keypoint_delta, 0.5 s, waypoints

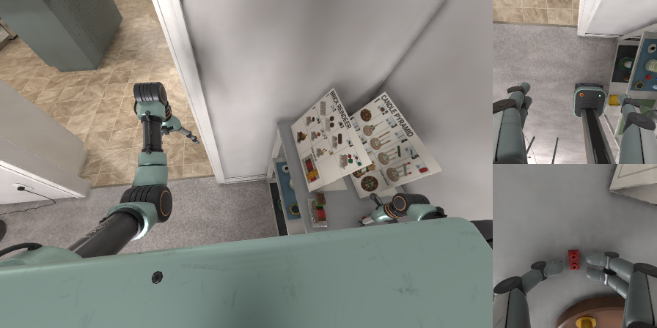R 537 804 172, -1 100 0, 92 1 39, 30, tips 0 -24 130, 12 23 131, -12 23 130. L -281 585 434, 0 100 0, 99 0 10, 126, tips 0 75 145, 12 -74 147, -12 -74 147. Base. Camera 817, 0 87 49, 100 0 0

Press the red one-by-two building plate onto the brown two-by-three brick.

R499511500505499502496499498t500502500i500499501m500499501 L500500500 B500500500
